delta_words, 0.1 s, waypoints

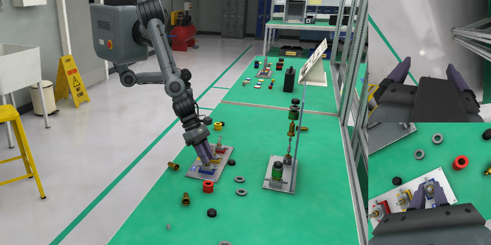R 88 606 1105, 42 86 -29, -57 0 -82, 25. L 11 763 2108, 0 100 0, 62 0 -78, 94. Base. Camera 1468, 0 39 92, 100 0 0

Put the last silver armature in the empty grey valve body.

R right 1 tipaway 0 open 2 L right 0 B500500500
